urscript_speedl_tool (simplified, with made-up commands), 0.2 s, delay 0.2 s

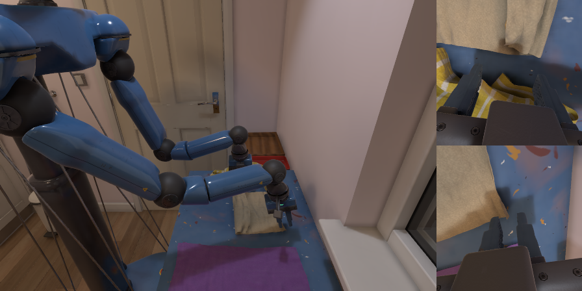R 205 636 572, 24 97 -1, 97 -24 -5, 22. L 73 626 802, 5 100 -1, -100 5 5, 70. Base. Camera 1504, -2 48 87, 100 5 0

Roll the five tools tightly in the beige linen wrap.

right: speedl(in_tool([0.000, 0.000, 0.000, 0.00, 0.00, 0.00]), a=5)
right: rq_move(194)
left: speedl(in_tool([-0.022, 0.009, 0.017, -0.05, 0.57, -0.03]), a=5)
left: rq_move(40)
set_base([0.000, 0.000, 0.00])
